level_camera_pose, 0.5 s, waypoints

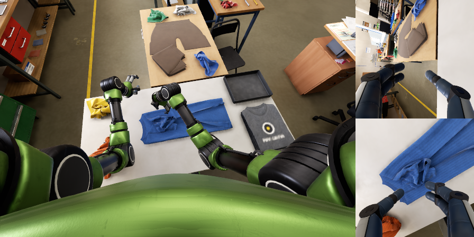R -101 766 399, -1 100 -2, 94 0 -34, 42, tips 0 -30 145, 12 29 147, -12 29 146. L -266 714 567, 23 49 84, 7 85 -52, 42, tips 0 30 145, 12 -29 147, -12 -29 146. Base. Head -1 66. Camera 980, 0 92 40, 100 0 0
R475691350499600498594500466042t500500500i500500500m500500500 L433678392523549584507585448042t500500500i500500500m500500500 B500500500 E500500

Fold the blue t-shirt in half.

R461703340498600498598501481043t500499500 L426695390497565576560562449042
